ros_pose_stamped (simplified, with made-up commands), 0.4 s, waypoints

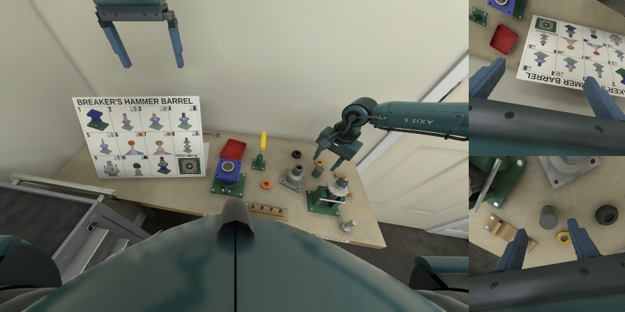R 460 -322 93, 0 -1 -100, 74 67 0, 56. L 499 184 407, 0 0 -100, 0 100 0, 110. Base. Head 0 50. Camera 107 0 544, 64 0 -77, 0 -100 0
right_pose: {position: {x: 0.4598, y: -0.3217, z: 0.0935}, orientation: {x: 0.406, y: 0.914, z: -0.003, w: 0.002}}
right_gripper: {position: 0.0562}
left_pose: {position: {x: 0.4991, y: 0.1843, z: 0.4073}, orientation: {x: -0.001, y: 1.000, z: 0.000, w: 0.000}}
left_gripper: {position: 0.1100}
base: {forward: 0.0000, left: 0.0000, turn_left: 0.000}
head: {pan: 0.005, tilt: 0.871}

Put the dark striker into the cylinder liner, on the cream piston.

right_pose: {position: {x: 0.4651, y: -0.3252, z: 0.0487}, orientation: {x: 0.421, y: 0.907, z: -0.003, w: 0.003}}
left_pose: {position: {x: 0.4989, y: 0.1845, z: 0.4072}, orientation: {x: -0.001, y: 1.000, z: 0.000, w: 0.000}}
head: {pan: 0.004, tilt: 0.869}
